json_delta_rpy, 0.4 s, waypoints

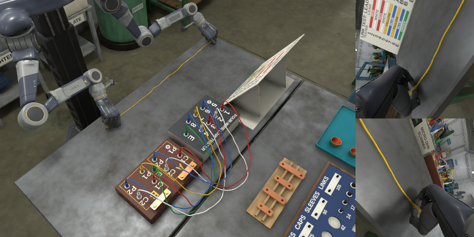R 380 -117 -2, 8 -42 -90, 98 18 1, 0, tips 17 36 106, 18 58 107, 7 43 67, -10 40 59, -21 40 54. L 349 685 -1, 8 43 -90, -99 17 0, 0, tips 17 -35 106, 18 -58 107, 7 -44 66, -10 -40 58, -21 -40 53. Base. Camera 1149 -499 1058, -42 46 -78, 74 67 -1

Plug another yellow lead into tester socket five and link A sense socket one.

{"right": {"position": {"x": 22.8, "y": 2.7, "z": 26.4}, "rotation": {"roll": 0.7, "pitch": -5.3, "yaw": -0.5}, "thumb": {"thumb_x": 3.1, "thumb_y": 14.8, "thumb_z": -9.0}, "index": {"index_x": 2.5, "index_y": -13.5, "index_z": -7.2}, "middle": {"middle_x": 0.0, "middle_y": 0.5, "middle_z": -3.5}, "ring": {"ring_x": 0.0, "ring_y": 1.3, "ring_z": -2.6}, "little": {"little_x": -0.1, "little_y": 1.2, "little_z": -2.3}}, "left": {"position": {"x": 22.9, "y": -14.3, "z": 26.3}, "rotation": {"roll": -1.0, "pitch": -5.4, "yaw": 0.8}, "thumb": {"thumb_x": 3.1, "thumb_y": -15.9, "thumb_z": -10.1}, "index": {"index_x": 3.0, "index_y": 14.3, "index_z": -8.3}, "middle": {"middle_x": 0.0, "middle_y": -1.0, "middle_z": -3.5}, "ring": {"ring_x": 0.0, "ring_y": -1.4, "ring_z": -2.3}, "little": {"little_x": 0.1, "little_y": -0.6, "little_z": -1.6}}, "base": {"forward": 0.0, "left": 0.1, "turn_left": 0.0}}
